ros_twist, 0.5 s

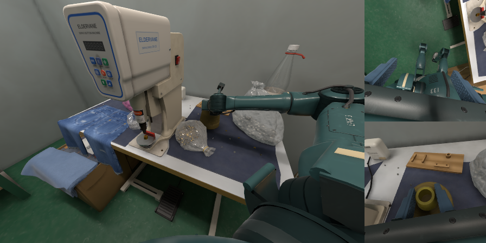R 515 -488 874, 65 -54 -54, -64 -77 0, 38. L 317 156 1237, 0 0 -100, 0 -100 0, 110. Base. Head -32 35. Camera 104 -47 1190, 69 -43 -57, -53 -85 0

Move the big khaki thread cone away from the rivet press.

right_twist: {linear: {x: 0.000, y: -0.001, z: -0.003}, angular: {x: 0.00, y: 0.00, z: 0.00}}
right_gripper: {position: 0.058}
left_twist: {linear: {x: 0.000, y: 0.000, z: 0.000}, angular: {x: 0.00, y: 0.00, z: 0.00}}
left_gripper: {position: 0.110}
cmd_vel: {linear: {x: 0.000, y: 0.000}, angular: {z: 0.000}}
head: {pan: 0.00, tilt: 0.00}
